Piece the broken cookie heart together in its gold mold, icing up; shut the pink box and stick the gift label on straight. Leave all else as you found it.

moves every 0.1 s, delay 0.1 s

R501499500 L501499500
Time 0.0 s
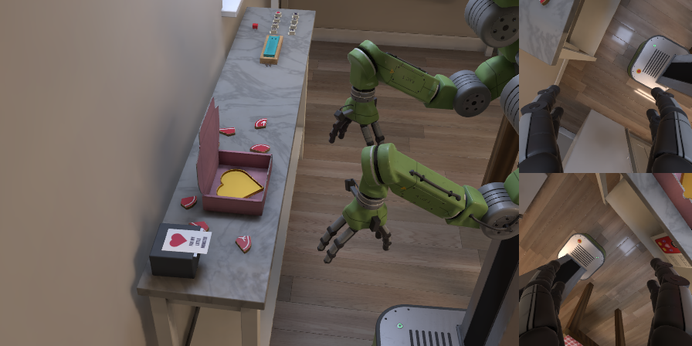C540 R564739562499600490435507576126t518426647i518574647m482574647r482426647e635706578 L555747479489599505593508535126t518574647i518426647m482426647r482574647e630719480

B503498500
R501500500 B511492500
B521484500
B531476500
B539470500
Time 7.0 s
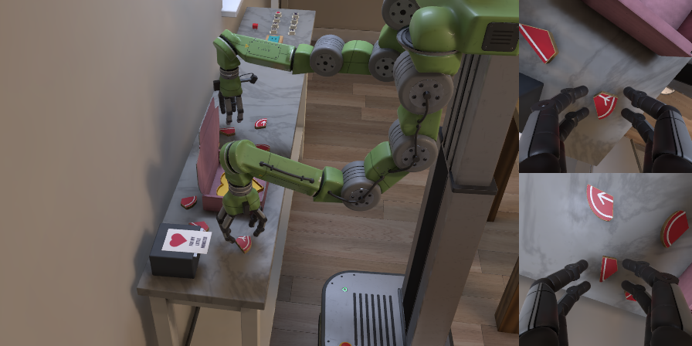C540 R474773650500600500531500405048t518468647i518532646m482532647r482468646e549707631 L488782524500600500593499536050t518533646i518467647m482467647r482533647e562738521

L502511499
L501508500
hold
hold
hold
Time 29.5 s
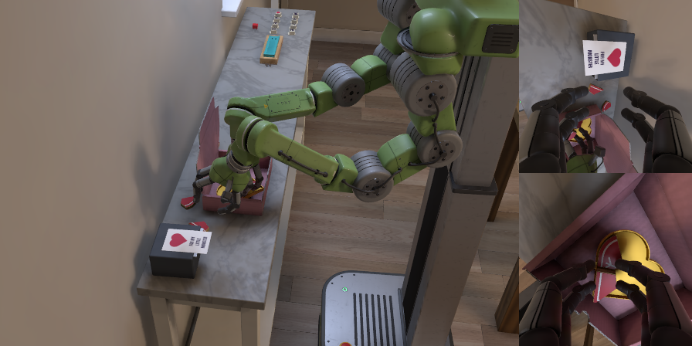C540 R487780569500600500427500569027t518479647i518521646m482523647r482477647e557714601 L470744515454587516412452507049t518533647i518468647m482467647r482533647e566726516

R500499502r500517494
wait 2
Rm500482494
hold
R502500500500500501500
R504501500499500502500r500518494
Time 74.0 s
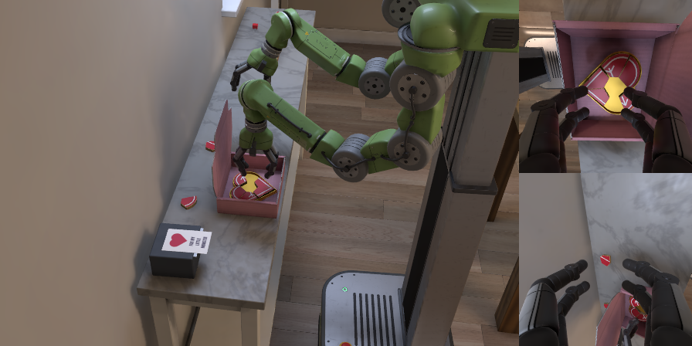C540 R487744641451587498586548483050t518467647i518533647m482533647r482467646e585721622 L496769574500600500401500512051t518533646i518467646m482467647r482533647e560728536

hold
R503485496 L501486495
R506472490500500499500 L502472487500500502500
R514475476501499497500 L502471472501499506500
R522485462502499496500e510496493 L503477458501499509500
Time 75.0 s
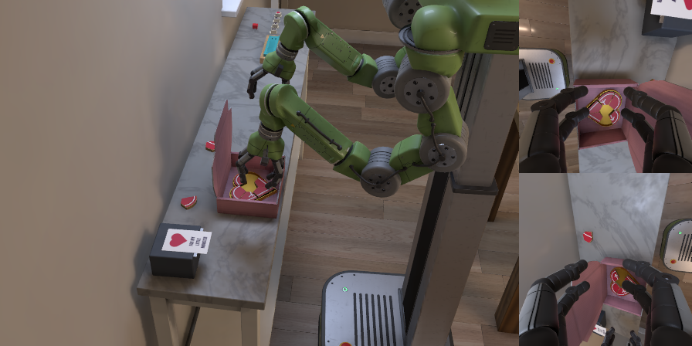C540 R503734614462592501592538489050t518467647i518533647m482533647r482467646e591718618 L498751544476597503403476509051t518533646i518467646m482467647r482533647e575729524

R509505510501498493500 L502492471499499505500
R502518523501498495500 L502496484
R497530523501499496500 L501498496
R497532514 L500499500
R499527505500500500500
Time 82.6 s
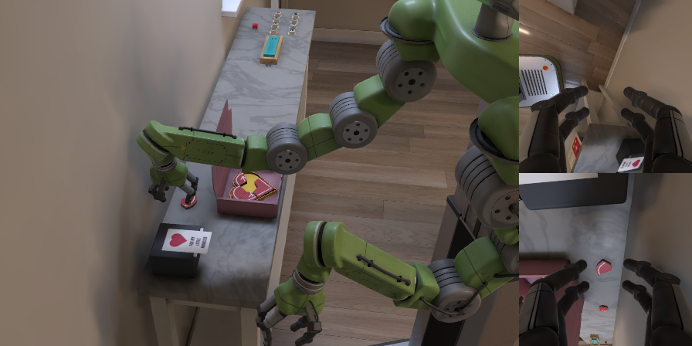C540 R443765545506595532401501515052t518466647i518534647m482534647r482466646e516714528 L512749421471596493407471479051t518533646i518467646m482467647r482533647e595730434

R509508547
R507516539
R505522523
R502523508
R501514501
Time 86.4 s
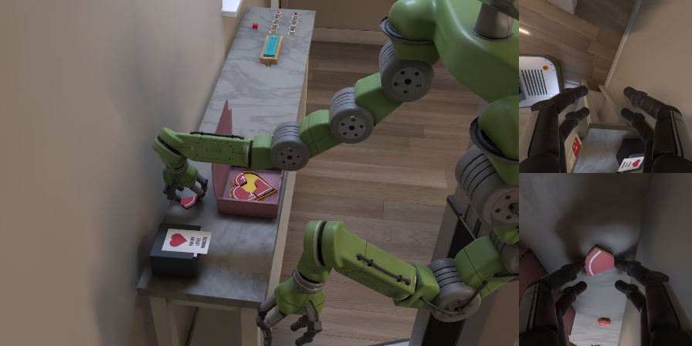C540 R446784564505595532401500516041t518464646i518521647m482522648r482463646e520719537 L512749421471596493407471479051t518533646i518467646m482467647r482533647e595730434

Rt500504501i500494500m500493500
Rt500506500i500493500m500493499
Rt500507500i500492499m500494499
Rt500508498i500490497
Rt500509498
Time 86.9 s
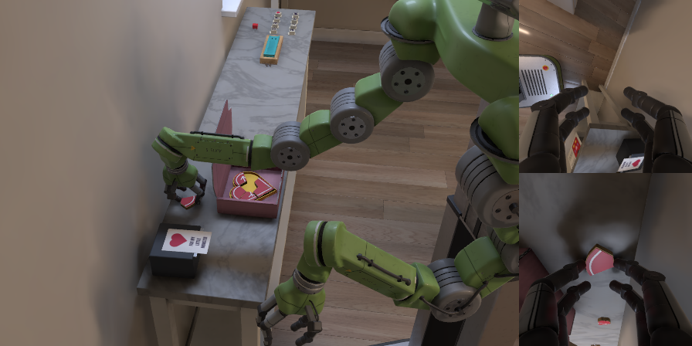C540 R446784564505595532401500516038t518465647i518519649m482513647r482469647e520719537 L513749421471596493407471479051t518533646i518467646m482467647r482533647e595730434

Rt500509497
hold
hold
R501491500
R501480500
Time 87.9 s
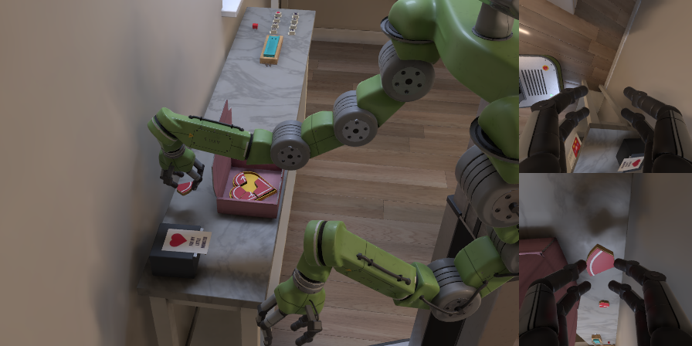C540 R445766558504595532401499516038t518466646i518520648m482511647r482469647e519717535 L513749421471596493407471479051t518533646i518467646m482467647r482533647e595730434

R498493450497489499500
R514499456497484499500
R531499465497481499500
R544500477496479498500
R550500487496478498500
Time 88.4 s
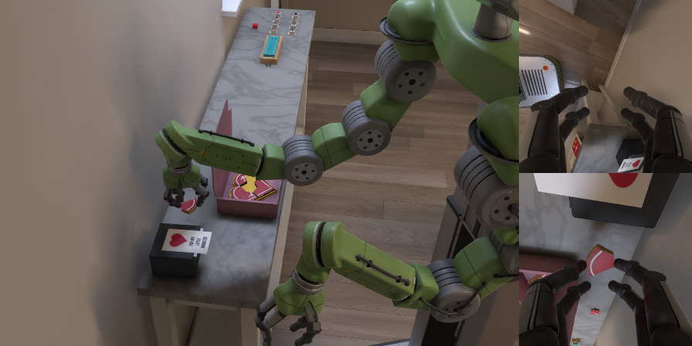C540 R453763536498596528401501489038t518466646i518520648m482511647r482469647e526721526 L512749421472596493407471479051t518533646i518467646m482467647r482533647e595730434

R552500491497476499500
R551500493498475499500
R547501504498474499500
R540501518499473500500e549506510 Le499501500
R527500533500473500500
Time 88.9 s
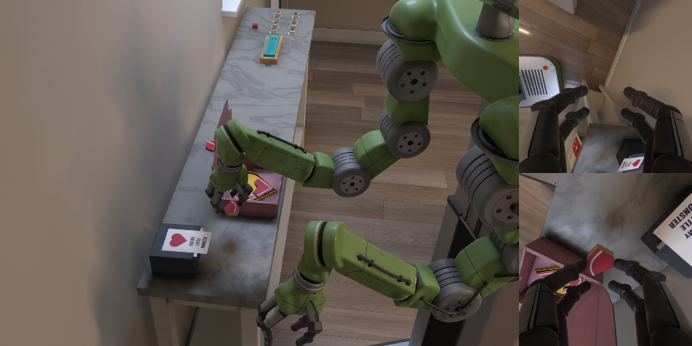C540 R479763534486597519417499444038t518466646i518520648m482511647r482469647e555733529 L513749421471596493407471479051t518533646i518467646m482467647r482533647e595730434

R515500545500473501500
R509501550501474501500
R507500550502475502500
R507499549502477503500
R508499549502478503500
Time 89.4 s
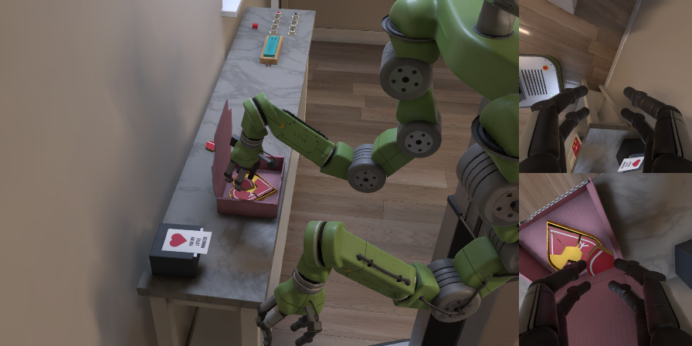C540 R485763559476596510454498411038t518466646i518520648m482511647r482469647e568734534 L512749421471596493407471479051t518533646i518467646m482467647r482533647e595730434

R509500549503480503500
R508504547503482503500
R506518538503486502500
R504531526502491502500
R503532513502496501500
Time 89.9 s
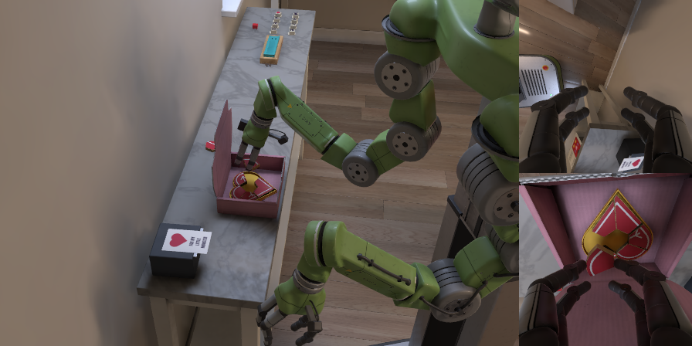C540 R488769583469595504486499401038t518466646i518520648m482511647r482469647e568735540 L513749421471596493407471479051t518533646i518467646m482467647r482533647e595730434

R502526503
R502514499501500501500
R502504498
hold
hold
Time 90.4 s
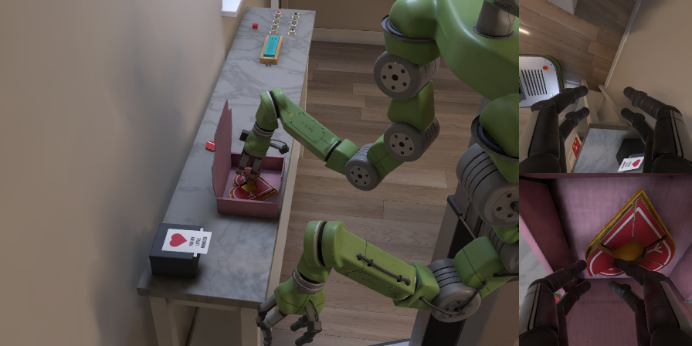C540 R488778585467594504489500401038t518466646i518520648m482511647r482469647e570737539 L513749421471596493407471479051t518533646i518467646m482467647r482533647e595730434

R501500500500499498500
R501502500500499497500
R501505500500499497500
R501508500499498497500
R501508500499499498500
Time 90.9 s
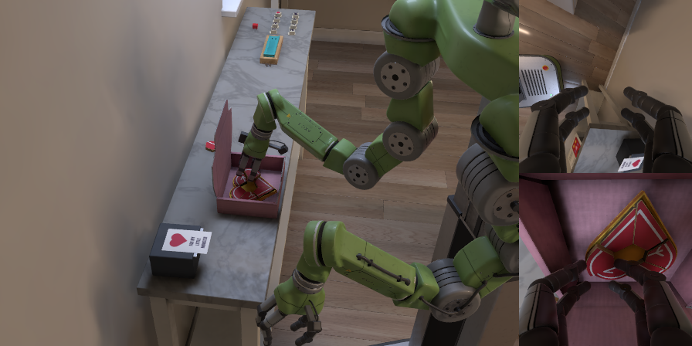C540 R488781585472596503491500400038t518466646i518520648m482511647r482469647e568737540 L512749421471596493407471479051t518533646i518467646m482467647r482533647e595730434

R502506500500500499500
hold
hold
hold
hold
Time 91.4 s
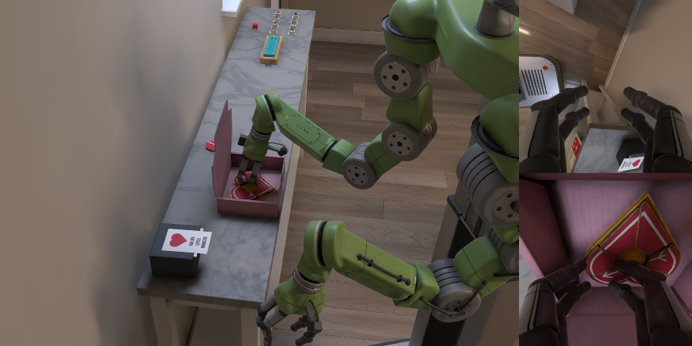C540 R489782585473596503491500400038t518466646i518520648m482511647r482469647e568737540 L513749421471596493407471479051t518533646i518467646m482467647r482533647e595730434

hold
R501500500
hold
hold
Rt500485500i500506500
Rt500483500
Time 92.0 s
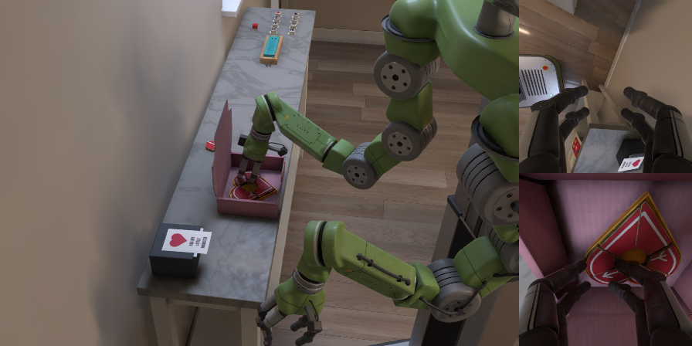C540 R489783585473596503491500400040t518464646i518521648m482511647r482469647e568737540 L513749421471596493407471479051t518533646i518467646m482467647r482533647e595730434

Rt500481500
Rt500486499i500502500
Rt500495499i500499500
Rt500506499
Rt500516500i500498500
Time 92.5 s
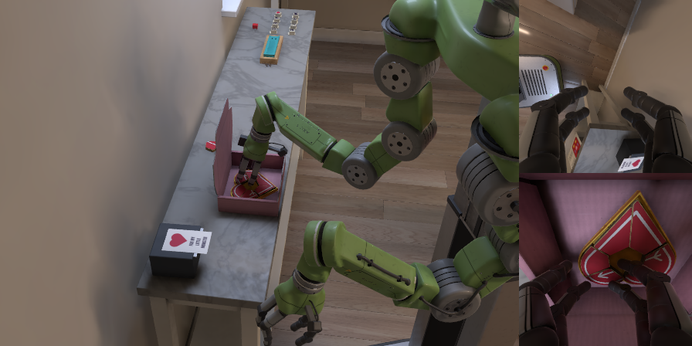C540 R489783585473596503491500400063t518446645i518525648m482511647r482469647e568737540 L513749421471596493407471479051t518533646i518467646m482467647r482533647e595730434

Rt500515500i500499500
Rt500505501i500500499
Rt500498501
R501500499t500494502
Rt500496501
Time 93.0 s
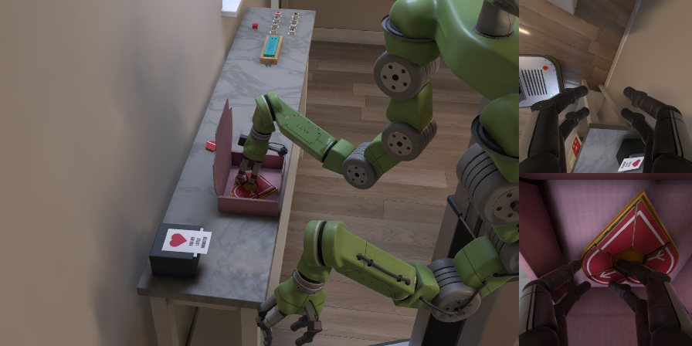C540 R489783585473596503491500400050t518457646i518524647m482511647r482469647e568737540 L513749421471596493407471479051t518533646i518467646m482467647r482533647e595730434

R501497499t500504500i500495499m500497500r500503500
R501484500t500504499i500493499m500495500r500505500
R501471499t500504499m500495500r500505500
R501460494500499504500t500505500i500495500m500495500r500505500
R502461488501498507500t500505500i500495500r500505500
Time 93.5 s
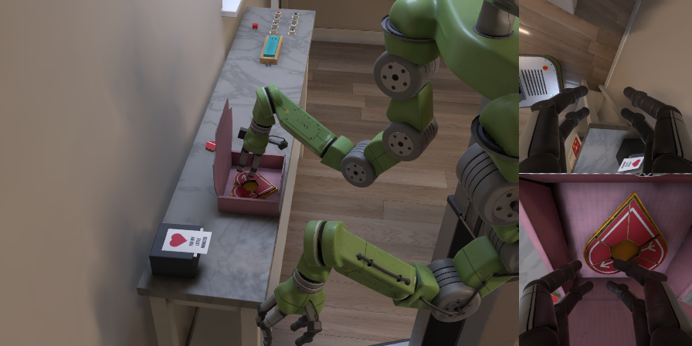C540 R489774585472596503491500400043t518459646i518518647m482507647r482473647e567736541 L512749421471596493407471479051t518533646i518467646m482467647r482533647e595730434

R502486482501498509500t500505500i500495500r500505500
R501514479500498509500t500505500i500495500r500505500
R501527485500498506500t500505500i500495500r500505500
R501526494t500505500i500495500r500505500
R501516499t500505500i500495500r500505500
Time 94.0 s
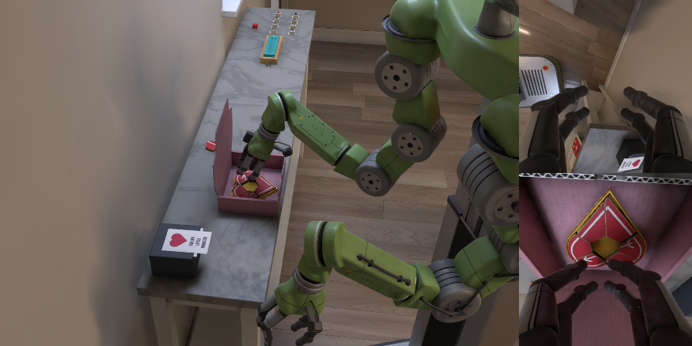C540 R489775576459591502495500400027t518467646i518511647m482504647r482481647e576738535 L513749421471596493407471479051t518533646i518467646m482467647r482533647e595730434

Rt500505500i500495500r500505500
Rt500505500i500495500r500505500
Rt500505500r500505500
Rt500505500r500505500
Rt500505500r500505500
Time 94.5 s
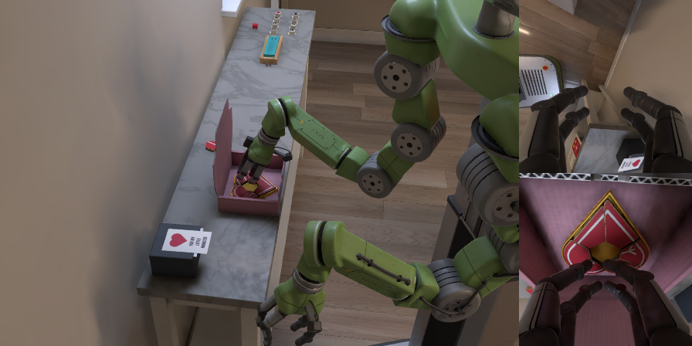C540 R489777577459591502495500400013t518475646i518504647m482504647r482488647e577739534 L512749421471596493407471479051t518533646i518467646m482467647r482533647e595730434

R501500500t500505500r500505500
R500505500t500505500r500505500
R500510499t500505500r500505500
R500511499t500505500r500505499
R502508500t500505500r500504499
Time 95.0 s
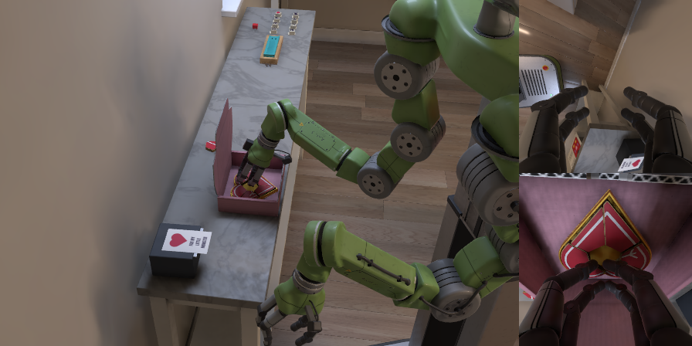C540 R488781576459591502495500400005t518483647i518504647m482506648r482492648e577739534 L512749421471596493407471479051t518533646i518467646m482467647r482533647e595730434

R507504499t500505500
R513501499t500505500
R511499500t500505500
R504499499t500505500
R492500497t500505500
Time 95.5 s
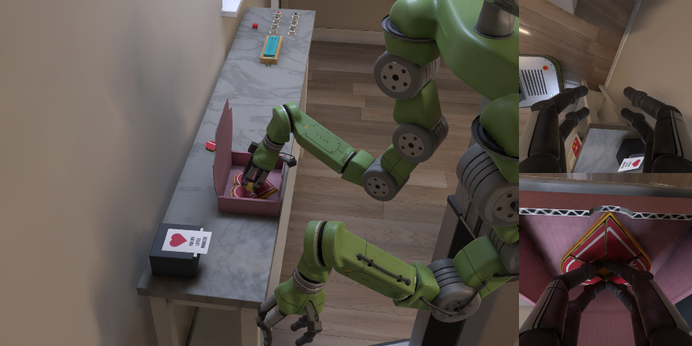C540 R492782576459591502495500400000t518490647i518504647m482506648r482493648e580739532 L513749421471596493407471479051t518533646i518467646m482467647r482533647e595730434

R483500495t500502499i500498499m500496498r500504498
R486499496t500504498i500493497m500492497r500508497
Rt500504498i500493497
R504497502r500508497
R508494505m500493497
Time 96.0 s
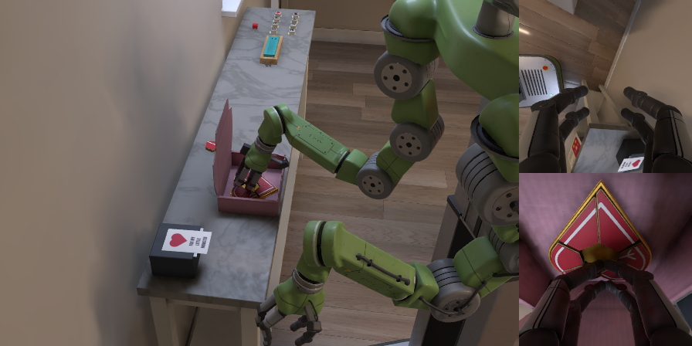C540 R487782575459591502495500400000t518492647i518504647m482506648r482494647e577739534 L512749421471596493407471479051t518533646i518467646m482467647r482533647e595730434

R506485505
R502477502r500507497
R501482500i500495498m500494497
Rt500503499
Rt500503498i500495497r500506497
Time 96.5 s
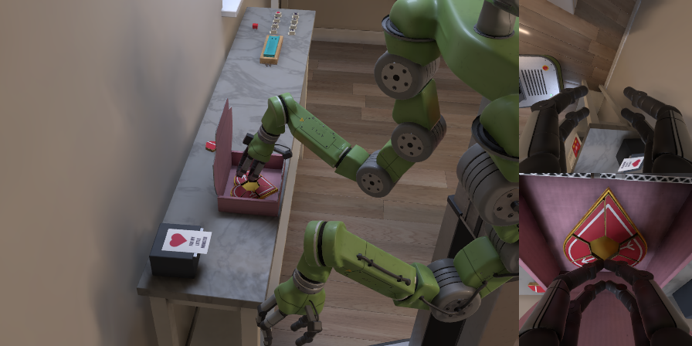C540 R488775576459591502495500400000t518492647i518504647m482506647r482494647e576738534 L513749421471596493407471479051t518533646i518467646m482467647r482533647e595730434

hold
R501498500m500494497
R501486500t500497500i500503500m500502499r500499499
R501471498t500485501i500517501m500516500r500484500
R501463489503493499500t500476501i500528501m500527500r500473500
R501463478506485498500t500479500i500526500m500525500r500475500
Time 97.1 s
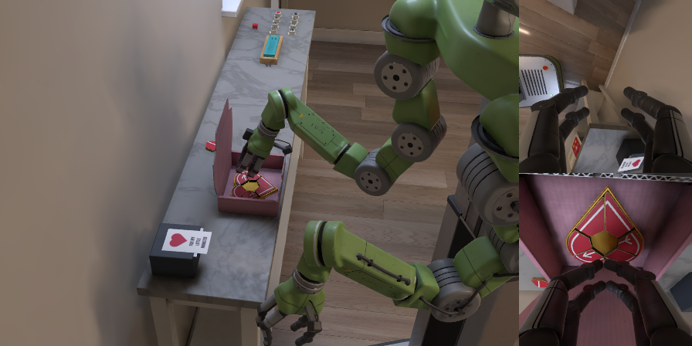C540 R488769576459591502495500400005t518487647i518508647m482510647r482491647e575737535 L512749421471596493407471479051t518533646i518467646m482467647r482533647e595730434

R501474467508478498500
R502487459509473498500i500507499m500506499
R502495458510471497500i500502500r500498500
R501498460509471497500
R501500463509472498500t500501500i500499500m500499500r500501500
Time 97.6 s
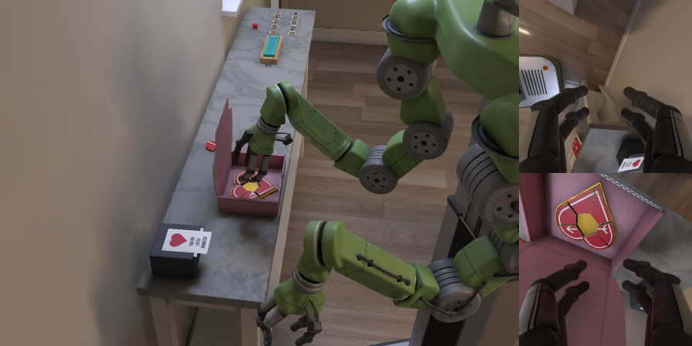C540 R489757558462592501536516408052t518466647i518534647m482534646r482466647e577734533 L513749421471596493407471479051t518533646i518467646m482467647r482533647e595730434

R501500465509472499500
R502500466508471499500
R502499466508471498500
R502499466508472498500
R501497465508471499500
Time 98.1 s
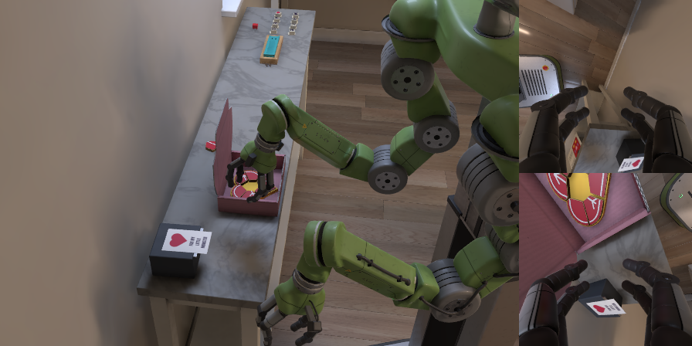C540 R490758538466594498578527444050t518467647i518533647m482533646r482467647e580733532 L513749421471596493407471479051t518533646i518467646m482467647r482533647e595730434

R503495464508471499500
R504493462507471499500
R505487462507472500500
R506483462506475500500
R506484467504480500500
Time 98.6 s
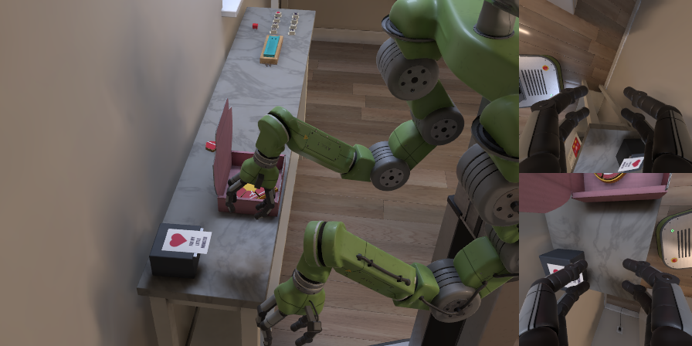C540 R492754518469595495595530498050t518467647i518533647m482533646r482467647e579729531 L512749421471596493407471479051t518533646i518467646m482467647r482533647e595730434

R505487475503486500500
R504492486501493500500
hold
hold
hold
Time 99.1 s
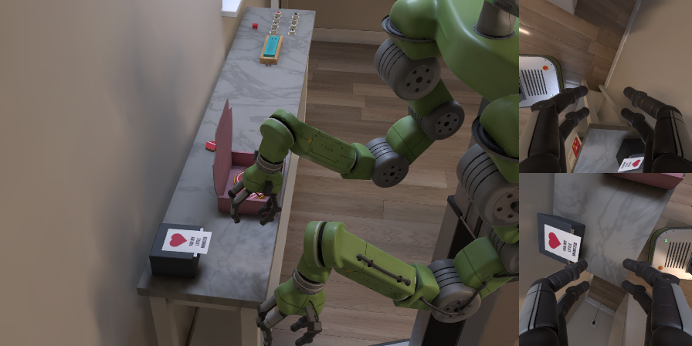C540 R494749506471595493593530521050t518467647i518533647m482533646r482467647e577726530 L513749421471596493407471479051t518533646i518467646m482467647r482533647e595730434

hold
hold
R501499500 B500498499
B498492495
B496482489
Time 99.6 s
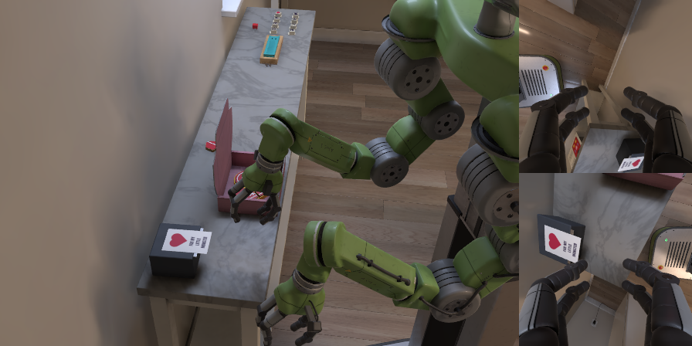C540 R494749508471595494593530520050t518467647i518533647m482533646r482467647e577726532 L512749422471596494407471480051t518533646i518467646m482467647r482533647e595730436

B494471483
B492461478
B490454474
B488448470
B487444467
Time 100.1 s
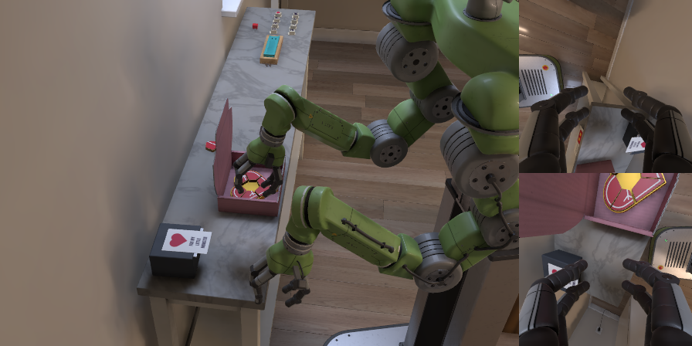C540 R496749537470595496595530513050t518467647i518533647m482533646r482467647e580726550 L508749450471596496405471487051t518533646i518467646m482467647r482533647e591730453

B487441466
B486440465
B486441466
B487444467
B488448469
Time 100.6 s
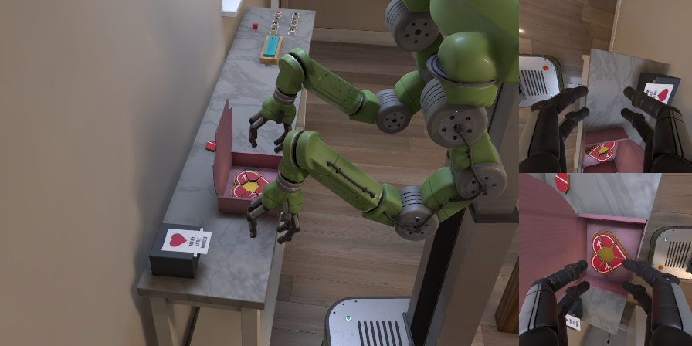C540 R506749590470595500595530499050t518467647i518533647m482533646r482467647e592726594 L505749502471596500404471501051t518533646i518467646m482467647r482533647e588730496

B490454473
B492462478
B494471483
B496481488
B498491494
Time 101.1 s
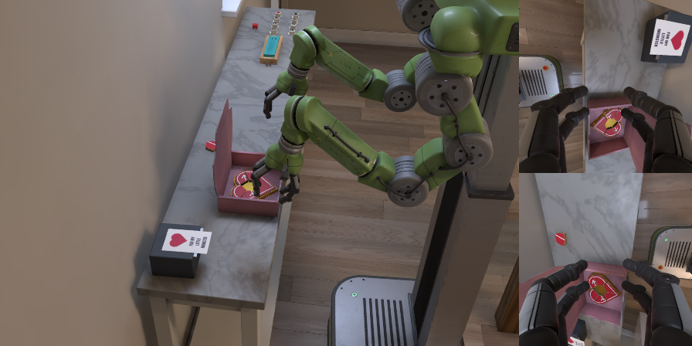C540 R514749617470595502595530492050t518467647i518533647m482533646r482467647e600726613 L507748530471596502405471508051t518533646i518467646m482467647r482533647e589730515

hold
hold
hold
hold
hold
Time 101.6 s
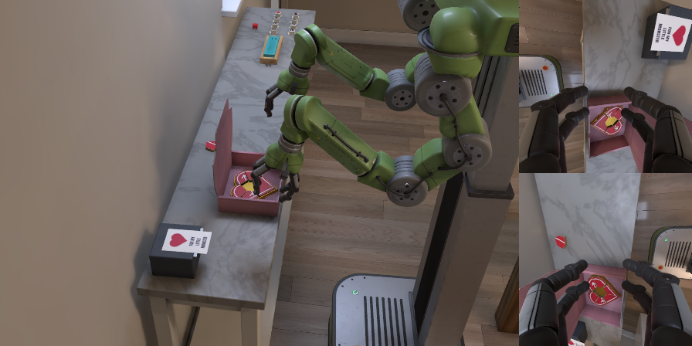C540 R515749617470595502595530491050t518467647i518533647m482533646r482467647e601726615 L507749530471596502405471509051t518533646i518467646m482467647r482533647e589730518

R487504505500500499500t500498500i500502500m500503500r500498500
R471508507499500497500
R459511508499501495500i500502500
R453512509499501494500
R450513510499501493500
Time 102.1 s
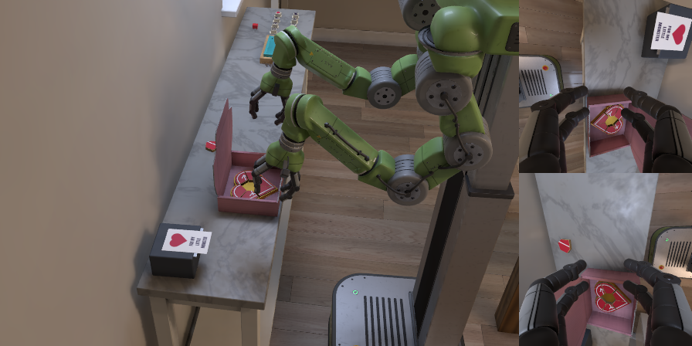C540 R501753620477597502597524490053t518465647i518535647m482535646r482465647e588725616 L507749531471596502405470509051t518533646i518467646m482467647r482533647e589730518

R450512511499501493500
R451512511499502493500
R451512511499502493500
R451512510500501494500
R453513508500501495500
